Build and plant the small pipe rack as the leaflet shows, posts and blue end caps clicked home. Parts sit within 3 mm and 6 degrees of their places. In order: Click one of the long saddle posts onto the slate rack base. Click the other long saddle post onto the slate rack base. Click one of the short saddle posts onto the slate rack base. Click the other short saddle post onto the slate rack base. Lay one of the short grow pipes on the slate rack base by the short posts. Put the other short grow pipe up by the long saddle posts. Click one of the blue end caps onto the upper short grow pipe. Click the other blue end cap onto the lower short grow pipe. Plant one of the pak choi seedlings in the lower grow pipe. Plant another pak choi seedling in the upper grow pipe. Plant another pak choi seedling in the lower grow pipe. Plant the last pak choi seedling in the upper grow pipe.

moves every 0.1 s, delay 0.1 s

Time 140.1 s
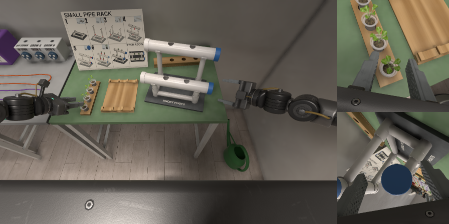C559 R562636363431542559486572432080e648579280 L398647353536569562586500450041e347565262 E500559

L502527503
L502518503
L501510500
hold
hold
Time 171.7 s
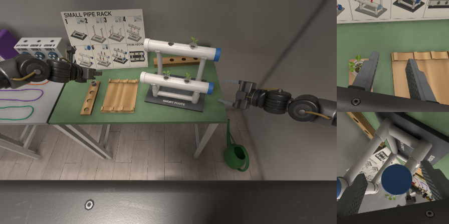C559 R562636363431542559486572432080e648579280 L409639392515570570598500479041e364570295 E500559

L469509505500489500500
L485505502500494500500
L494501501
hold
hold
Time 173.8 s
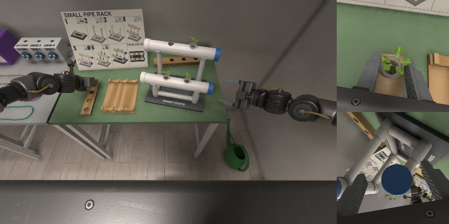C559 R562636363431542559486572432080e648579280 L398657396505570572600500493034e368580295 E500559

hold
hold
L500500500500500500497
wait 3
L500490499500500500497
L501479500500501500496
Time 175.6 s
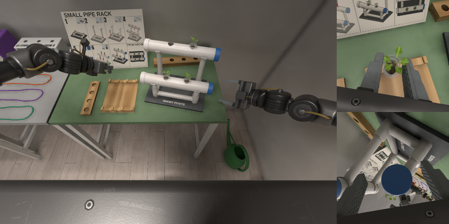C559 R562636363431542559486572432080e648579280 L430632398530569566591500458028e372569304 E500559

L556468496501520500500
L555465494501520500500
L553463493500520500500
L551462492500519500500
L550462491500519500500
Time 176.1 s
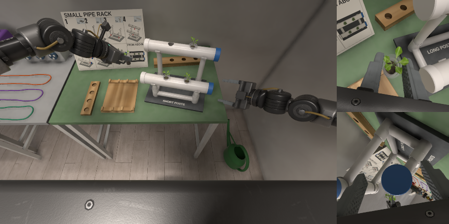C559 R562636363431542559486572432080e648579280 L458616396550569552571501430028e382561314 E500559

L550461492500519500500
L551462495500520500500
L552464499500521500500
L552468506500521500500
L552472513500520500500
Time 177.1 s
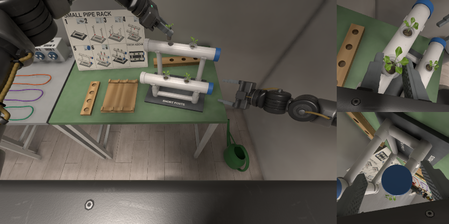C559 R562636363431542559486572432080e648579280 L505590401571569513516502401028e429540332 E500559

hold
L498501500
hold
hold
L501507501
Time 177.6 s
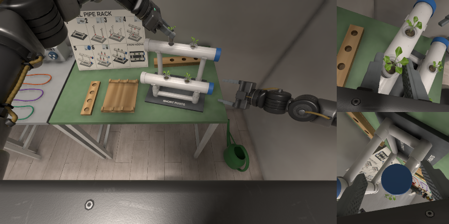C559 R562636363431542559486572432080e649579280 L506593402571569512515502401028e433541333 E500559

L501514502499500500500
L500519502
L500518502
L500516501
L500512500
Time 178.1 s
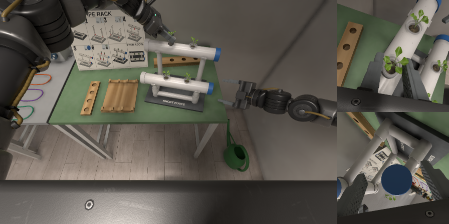C559 R562636363431542559486572432080e648579280 L507599403571569511515501401028e435545333 E500559

L500506499
hold
hold
hold
L500500500500500500513
hold
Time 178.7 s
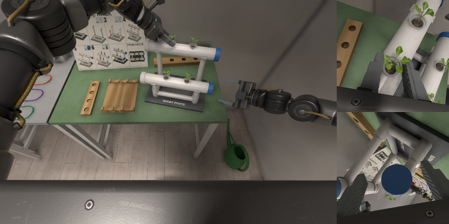C559 R562636363431542559486572432080e648579280 L507603403571569511515501401028e435547333 E500559

hold
hold
hold
hold
R506497495 L498490500
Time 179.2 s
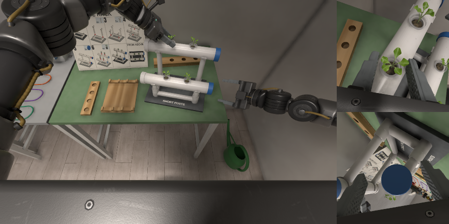C559 R562636363431542559486572432080e648579280 L507603403571569511515501401041e435547333 E500559

R514493490 L496480499
R524488482 L494470499
R530484476 L493468496
R535482473 L486468492
R533483475 L476472487
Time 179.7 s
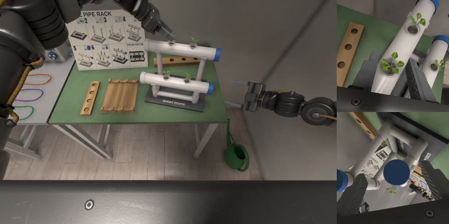C559 R570632357432542559486572432080e654574272 L505593402571569512515501401041e432541333 E500559

R526487480 L465475483
R517490486 L459477479
R508494493 L457479478
L459482478
L467486482
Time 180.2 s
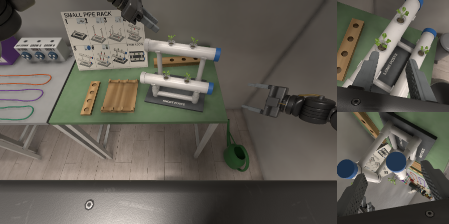C559 R582626348432542559486572432080e659565260 L489580394571569512515502401041e410534328 E500559

L477491487
L489496493
hold
L500500500
hold
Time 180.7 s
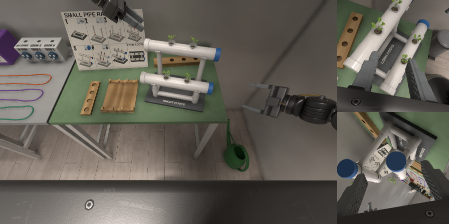C559 R582626349431542559486572432080e659565260 L479576388571569512515501401041e399533323 E500559

hold
hold
hold
hold
hold
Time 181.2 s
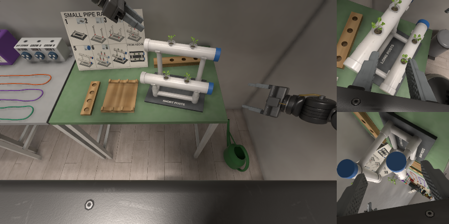C559 R582626349431542559486572432080e659565260 L478576388571569511515501401041e399533323 E500559

hold
hold
hold
hold
hold
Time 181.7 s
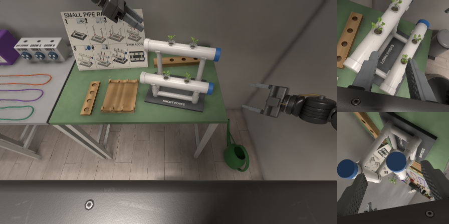C559 R582626349431542559486572432080e659565260 L478576388571569511515501401041e399533323 E500559

done
